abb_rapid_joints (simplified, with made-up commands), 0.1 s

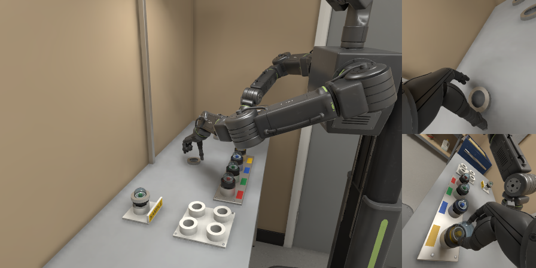R joints 75 77 -106 133 63 -33 3, 354 -190 95, 0 0 -100, 50 87 0, 19, tips 13 17 104, 13 60 105, 6 37 53, -9 35 47, -18 35 43. L joints 66 -1 -93 65 43 -48 43, 550 -148 38, 0 0 -100, -80 61 0, 81, tips 12 10 103, 20 -89 104, 5 -89 106, -8 -34 55, -18 -33 50. Torso joints 806. Base. Camera 376 892 547, 13 -92 -37, -99 -14 1
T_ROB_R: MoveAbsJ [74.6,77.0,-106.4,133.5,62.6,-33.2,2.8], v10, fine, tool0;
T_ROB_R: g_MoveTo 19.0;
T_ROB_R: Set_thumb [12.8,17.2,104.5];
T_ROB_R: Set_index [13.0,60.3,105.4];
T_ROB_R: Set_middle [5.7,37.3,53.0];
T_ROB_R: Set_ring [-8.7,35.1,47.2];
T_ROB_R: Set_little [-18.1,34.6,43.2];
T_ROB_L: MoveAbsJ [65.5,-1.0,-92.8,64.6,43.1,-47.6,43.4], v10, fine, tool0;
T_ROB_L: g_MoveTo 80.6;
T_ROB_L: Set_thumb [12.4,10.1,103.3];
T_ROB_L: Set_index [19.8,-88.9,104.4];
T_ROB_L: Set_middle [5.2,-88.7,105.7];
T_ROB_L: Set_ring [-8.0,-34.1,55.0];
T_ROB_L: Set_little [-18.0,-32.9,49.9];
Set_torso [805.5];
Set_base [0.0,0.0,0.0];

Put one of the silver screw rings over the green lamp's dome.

T_ROB_R: MoveAbsJ [73.9,76.8,-106.7,132.8,61.8,-32.4,2.7], v30, fine, tool0;
T_ROB_R: g_MoveTo 4.0;
T_ROB_R: Set_thumb [13.6,32.1,101.0];
T_ROB_R: Set_index [14.4,45.0,101.7];
T_ROB_R: Set_middle [5.8,36.9,53.3];
T_ROB_R: Set_ring [-8.4,34.8,47.2];
T_ROB_R: Set_little [-17.7,34.7,43.4];
T_ROB_L: MoveAbsJ [65.0,-1.4,-92.9,63.4,42.9,-46.8,43.1], v50, fine, tool0;
T_ROB_L: g_MoveTo 74.2;
T_ROB_L: Set_thumb [12.4,2.1,104.4];
T_ROB_L: Set_index [19.8,-80.9,105.4];
T_ROB_L: Set_middle [5.2,-78.6,104.7];
T_ROB_L: Set_ring [-8.0,-34.1,55.1];
T_ROB_L: Set_little [-17.9,-33.0,49.2];
Set_base [0.0,0.1,0.0];
